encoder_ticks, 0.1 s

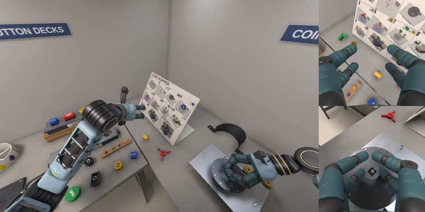R joints -47 40 47 128 108 -87 16, 286 -301 107, 20 76 -62, 97 -26 0, 4, tips 19 -13 128, 19 7 127, -19 20 131, -19 -20 131. L joints 39 21 -35 125 20 -91 121, 537 59 240, 77 -27 -57, -34 -94 0, 49, tips 19 33 131, 19 -32 131, -19 -33 131, -19 34 131. Torso joints 723. Base. Camera 138 -11 575, 77 -8 -63, -11 -99 0
1509,2507,2587,3504,3282,1059,2229,4,19,-13,128,19,7,127,-19,20,131,-19,-20,131,2494,2287,1645,3474,2277,1017,3423,49,19,33,131,19,-32,131,-19,-33,131,-19,34,131,723,0,0,2048

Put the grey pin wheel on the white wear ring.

1509,2504,2575,3497,3273,1064,2218,4,19,-12,128,19,6,126,-19,6,126,-19,-6,126,2494,2287,1645,3474,2277,1018,3423,50,19,34,131,19,-32,131,-19,-33,131,-19,33,131,723,0,0,2048
